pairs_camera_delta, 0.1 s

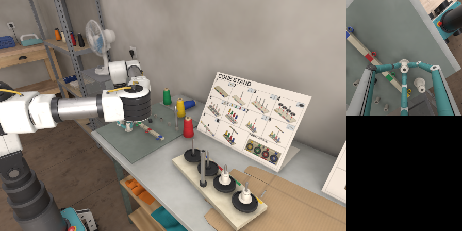R -229 50 1127, 6 86 50, -88 -18 43, 19, tips 0 -15 199, 14 9 199, -14 8 199. Base. Camera 630, -6 -86 -50

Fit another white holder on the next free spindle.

position x=+0 y=-7 z=-4 grip=-15 thumb thumb_x=+0 thumb_y=+14 thumb_z=-5 index index_x=-17 index_y=-10 index_z=-7 middle middle_x=+18 middle_y=-11 middle_z=-7 | base forward=+0 left=+0 turn_left=+0.0
